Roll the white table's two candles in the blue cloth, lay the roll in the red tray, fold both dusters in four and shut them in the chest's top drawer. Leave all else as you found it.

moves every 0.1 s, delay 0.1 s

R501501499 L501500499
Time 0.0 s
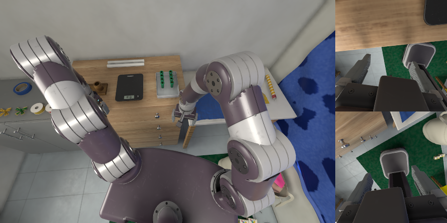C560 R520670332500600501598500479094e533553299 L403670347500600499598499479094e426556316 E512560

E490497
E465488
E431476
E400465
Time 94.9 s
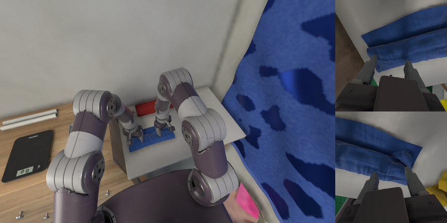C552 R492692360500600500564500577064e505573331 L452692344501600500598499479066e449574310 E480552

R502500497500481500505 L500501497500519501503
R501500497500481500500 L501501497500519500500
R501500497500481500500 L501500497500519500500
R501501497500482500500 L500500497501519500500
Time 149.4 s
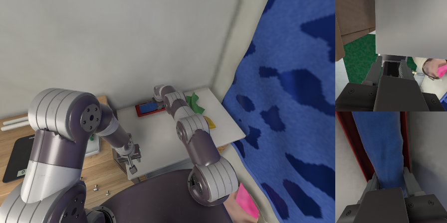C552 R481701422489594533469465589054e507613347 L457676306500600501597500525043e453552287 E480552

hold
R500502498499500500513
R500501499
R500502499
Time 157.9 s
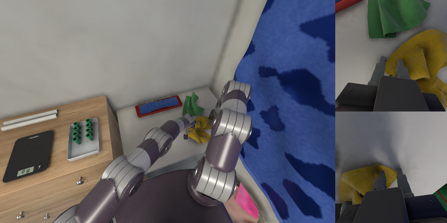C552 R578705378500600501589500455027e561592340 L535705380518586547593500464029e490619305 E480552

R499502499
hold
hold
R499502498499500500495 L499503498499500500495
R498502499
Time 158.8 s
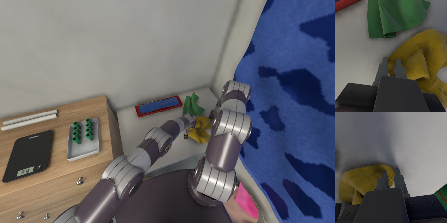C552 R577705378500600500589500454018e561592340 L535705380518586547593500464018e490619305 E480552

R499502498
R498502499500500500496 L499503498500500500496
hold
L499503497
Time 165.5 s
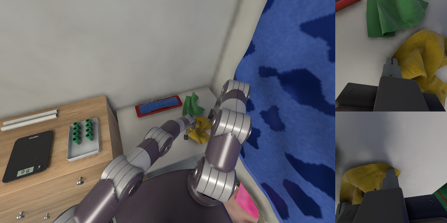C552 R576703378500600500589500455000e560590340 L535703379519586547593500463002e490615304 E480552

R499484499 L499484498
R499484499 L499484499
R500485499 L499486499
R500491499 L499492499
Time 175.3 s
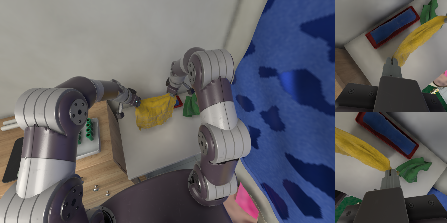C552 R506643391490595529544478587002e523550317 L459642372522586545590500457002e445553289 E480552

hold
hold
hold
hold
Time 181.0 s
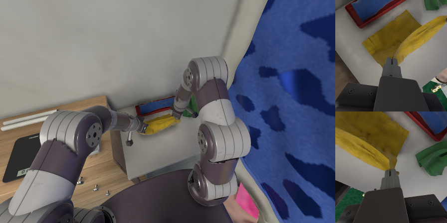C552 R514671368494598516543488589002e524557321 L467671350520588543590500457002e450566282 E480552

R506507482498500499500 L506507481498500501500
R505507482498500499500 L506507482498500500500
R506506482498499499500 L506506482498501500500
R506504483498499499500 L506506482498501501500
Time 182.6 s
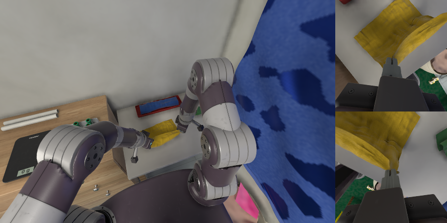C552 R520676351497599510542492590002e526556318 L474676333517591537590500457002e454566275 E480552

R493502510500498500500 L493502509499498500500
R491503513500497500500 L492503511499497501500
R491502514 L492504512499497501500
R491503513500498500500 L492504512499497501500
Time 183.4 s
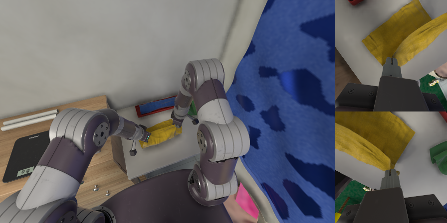C552 R514678361497599510537492593002e522560323 L468679341514593534593500463002e453566287 E480552

R490508515 L492509513
R490510515501499500500 L491510513499499501500
R490511514501498500500 L491511513499498500500
R490511514 L492512512
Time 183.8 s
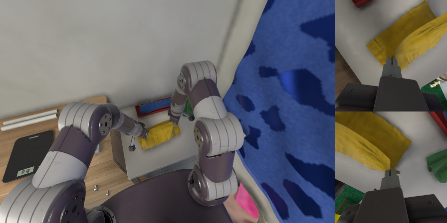C552 R509682369497599510535492593002e519566329 L464683348512594533594500465002e452569296 E480552

R491512514 L493512512500499500500
R492513514501499500500 L493513511
R492514513 L494513511500500501500
R493514512 L494514511
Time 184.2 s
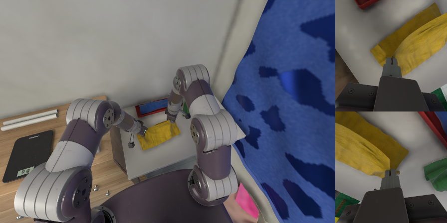C552 R506686374497599510533492594002e517571332 L461687353512594532594500466002e451573300 E480552

R494515512501500501500 L494514510
R494515511 L494514509500499500500
R494515510 L495514508
R495514509501499500500 L496513508499500500500
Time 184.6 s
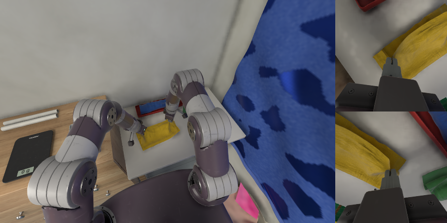C552 R503693380496599511533491594002e515580337 L459694358511594531594500467002e449580306 E480552

R495513508 L496512507
R495513508 L496512506
R496513507 L496512506
R497513506 L496512506499500501500
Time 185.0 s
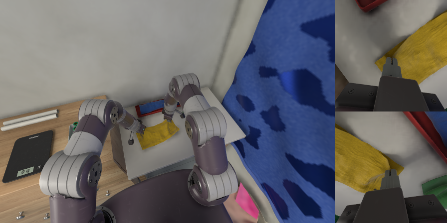C552 R501698384496599511533491594002e514584339 L457699361511595530594500466002e449584309 E480552

R497512505 L497511505
R498507503
R499502500 L500502500
Re500500499 Le500498503
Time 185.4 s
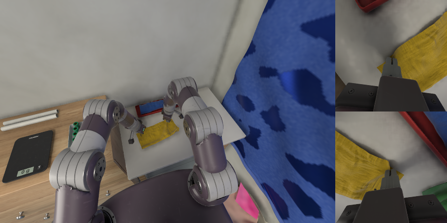C552 R500703386496599511533491594002e513589341 L456703363510595529594500466002e448587312 E480552

hold
hold
hold
hold
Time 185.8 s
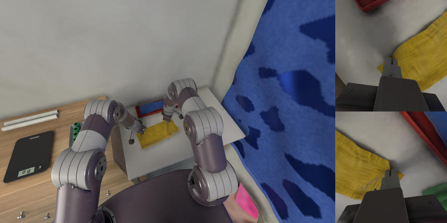C552 R500704386496599511533491594002e513590341 L456704364510595529594500466002e449588313 E480552

hold
R500502499498500499500 L500502500498500500500
R500504499496500498500 L501504499495500501500
R500506499495500498500 L501507497493500502500
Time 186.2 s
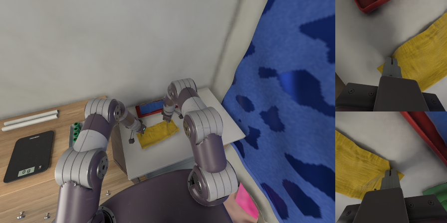C552 R500704387497600509533492594002e513591342 L456704364510596527594500466002e449588315 E480552

R500505499495500498510 L499506497494499502510
R501503500497500499506 L497503498496499502506
R501502501 L497501500499500501506
R501501502500500500506 L497500500
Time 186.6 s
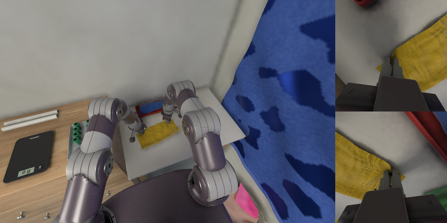C552 R500706386499600503532497595006e513594343 L456706363507598520594500467006e450589317 E480552

R500501502500500500513 L496501500500500500506
R500501502 L496501500
R501500502500500500507 L497500501500500500506
R501500502 L497500500
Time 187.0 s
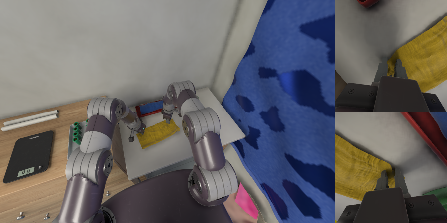C552 R500706388499600503532497595026e513595343 L455706364507598520594500467026e449590317 E480552

R501499502500500500504 L497499500501500500504
R501493501 L498494500
R500487500501500500504 L499487499500500500504
R500483499 L500483498
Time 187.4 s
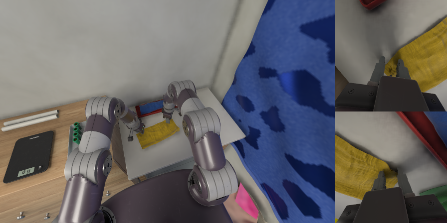C552 R501703389499600504532497595034e513593343 L454703364507598520594500467034e448587316 E480552

R500484498 L500484498
R500490499 L500490499
L500497499
hold
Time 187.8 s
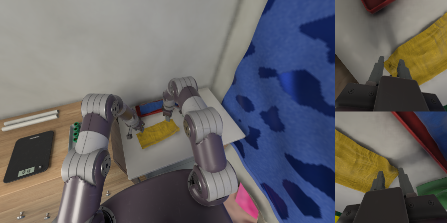C552 R501698389499600504532497595034e514589342 L454698364507598520594500467034e448583315 E480552

hold
R499498498500495500500 L503499495501498500500
R498495498499489500500 L505497492502496500500
R498495499499486500500 L506496491503496499500
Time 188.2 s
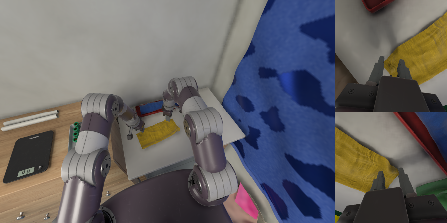C552 R501697388499600503525497597034e514588342 L455698363506597521595500469034e449582314 E480552

R498495500500486500500 L507496491503495499500
R497495499500486500500 L507496491503495499500
R497496498500485500500 L507496491503495500500
R497496498500484500500 L507496491503495500500
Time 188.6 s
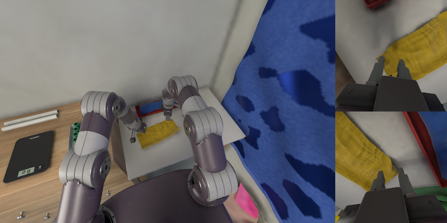C552 R500695388498600502504498600034e513587341 L458695359506596526597501476034e452578313 E480552

R496496498499484501500 L508497491503495499500
R495497498499484501500 L508497491503495499500
R495498497500484500500 L508497491504495499500
R495498497500483500500 L508498491504494499500
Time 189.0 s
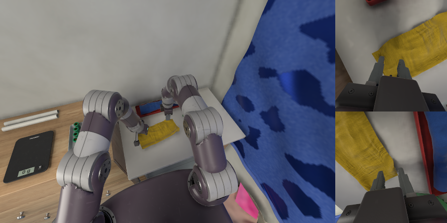C552 R498694388497600501482499598034e513587341 L461694357504595530599501483034e454576311 E480552

R495497497500482500500 L509498491503494499503
R494498497499482500500 L509498492503494499500
R494499497499482500500 L509499493504494499500
R494499496500482500500 L510499495504494499500
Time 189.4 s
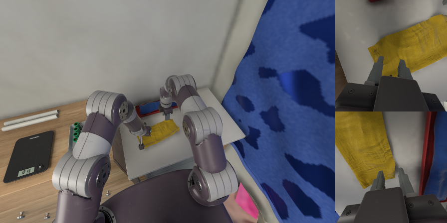C552 R496693387498600500457499590034e512586341 L465693354502593536600501492037e458575308 E480552

R493499496500481500500 L510499495503494499500
R493500496499481500500 L510499496503494499500
R493500496499480500503 L510500497504493499500
R492500496500480501500 L510501498503493500500
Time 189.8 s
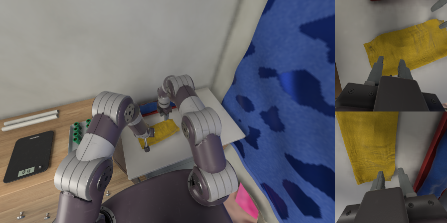C552 R492692386498600498430500572037e509586340 L470692352499591541600500503037e464574306 E480552

R492500496500481501500 L510502498502494501500
R492501495499482500500 L510502498502494500500
R492501495499481500500 L510502498503494500500
R492502495499481500500 L511502499503494500500
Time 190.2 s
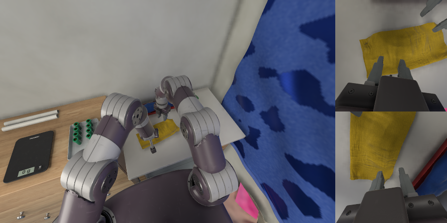C552 R489692384499600496413501549037e507587340 L474693352494590544599500513037e470575305 E480552

R492503494500482500500 L511503499502494501500
R491504492500483501500 L511503500502494500500
R491504491499484501500 L511503500502494500500
R492505491499484500500 L511504500502494500500
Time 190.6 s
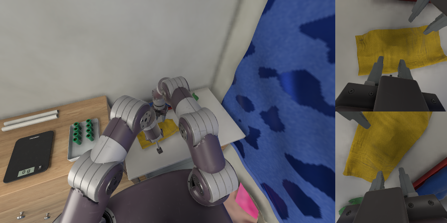C552 R485694381499600495403500525037e505588339 L479694352489588546598500522037e476578305 E480552

R492506491499484500500 L511504501502495500500
R491507491499485500500 L510504501502495500500
R491506491500485500500 L510505501502495501500
R491506491500486500500 L510505502502495501500
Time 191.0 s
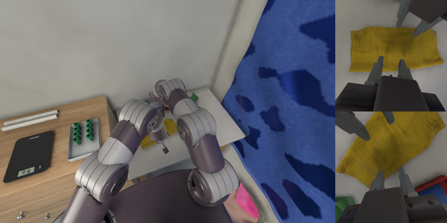C552 R482696379501600494400501505037e503589338 L483695353486587547596500529037e479580304 E480552

R491506490499486501500 L510505501502495500500
R492507491499486501500 L510504502502496500500
R492506492500487500500 L508504502502496500500
R495504494500492500500 L505503501
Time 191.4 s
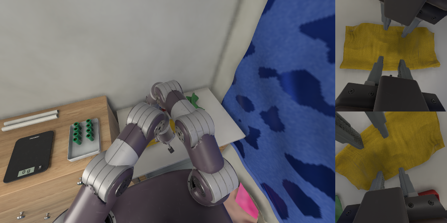C552 R479699375501600494401500484037e500590337 L487697354482586548594500535037e484583303 E480552

hold
hold
hold
R500505499 L499506500
R500510498 L499512502
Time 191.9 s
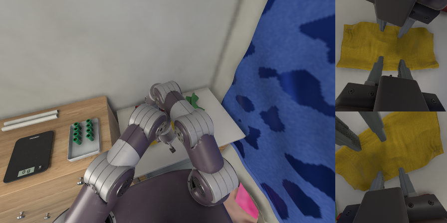C552 R478699374502600493402500479037e499591337 L488697354481586548593500537037e485585303 E480552

R500513498 L498515503
R500512499 L497514502
R500510498 L498511501
R500507499 L499507500
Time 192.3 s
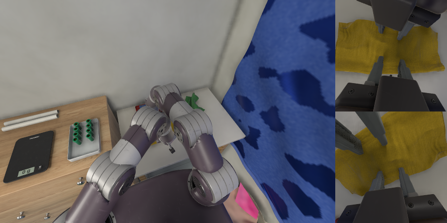C552 R478704374502600493402500479037e498595338 L487703356481586548593500537037e485591305 E480552

R500505499 L500505499
R500505499 L500505499
R500504499500500500497 L500504499500500500497
R500504499500500500509 L499502499500500500509
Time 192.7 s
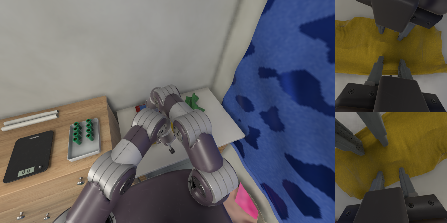C552 R478706374501600494402500479037e498596338 L487705356481585548593500537037e485592306 E480552

hold
hold
hold
hold
R500504498500500499494 L499503499500500500494
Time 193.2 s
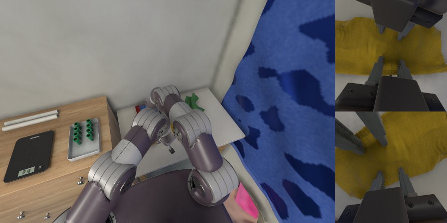C552 R478706374501600494402500479036e498596339 L487705356481585548593500537036e485592306 E480552

R500504498500500499490 L499503499500500500490
R501504498499500500500
R501504499499500500494 L499503499500500500494
hold
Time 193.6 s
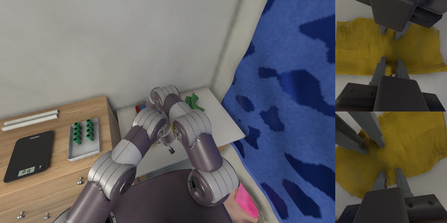C552 R478706375501600494402500479020e498596339 L487705356481585549593500537020e485592306 E480552

hold
R500504498500500500495 L499503499499500500495
hold
hold
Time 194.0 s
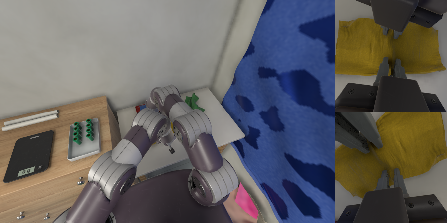C552 R478706374501600494402500479016e498596338 L487705356481585548593500537016e485592306 E480552

hold
R500504498499500499494 L499503498500500500494
hold
hold
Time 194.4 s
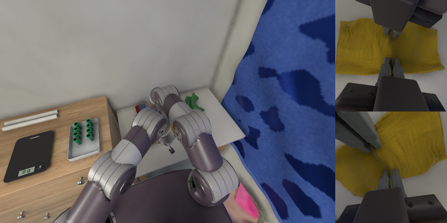C552 R478706374502600494402500479010e498596338 L487705356481585549593500537010e485592306 E480552

R501504498500500500500
R501504498500500500497 L499503498500500500497
hold
R500504499
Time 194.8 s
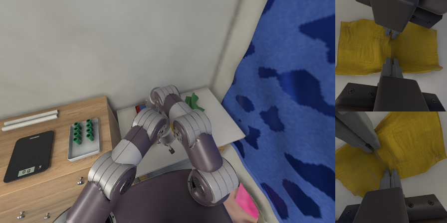C552 R478706374502600494402500479005e498596338 L487705356481585549593500537005e485592306 E480552

hold
R500504499500500500495 L499503498499500500495
hold
hold
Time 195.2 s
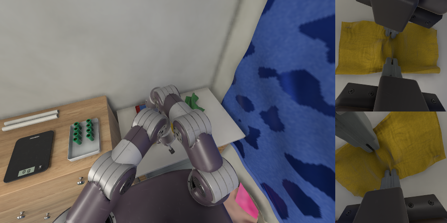C552 R478706374502600494402500479002e498596339 L487705356481585549593500537003e485592306 E480552

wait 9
R500497498 L499497498
R499491498 L499490498
R500500499 L500500499500500500500
L500506499
